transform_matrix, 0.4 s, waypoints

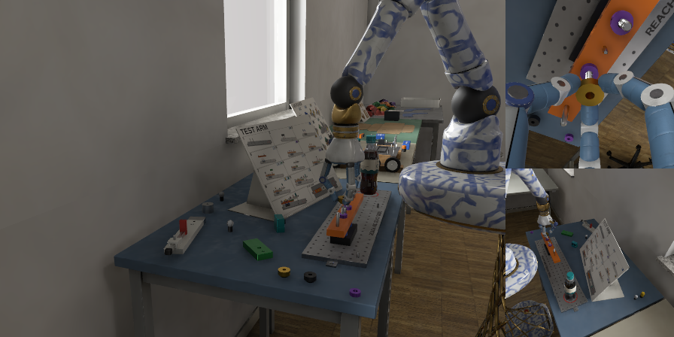R 343 240 130, 0 -1 -100, -100 -1 0, 21, tips 0 -18 146, 15 9 147, -16 9 147. Base. Camera 154 1239 445, 38 -89 -24, -92 -39 -2
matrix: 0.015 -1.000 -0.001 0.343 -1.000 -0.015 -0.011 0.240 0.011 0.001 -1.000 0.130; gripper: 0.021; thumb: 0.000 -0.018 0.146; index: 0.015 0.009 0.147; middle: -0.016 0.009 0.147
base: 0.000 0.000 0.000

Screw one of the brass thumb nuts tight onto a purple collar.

matrix: 0.013 -1.000 -0.002 0.343 -1.000 -0.013 -0.003 0.240 0.003 0.002 -1.000 0.126; gripper: 0.005; thumb: 0.000 -0.011 0.143; index: 0.005 0.004 0.142; middle: -0.006 0.004 0.142
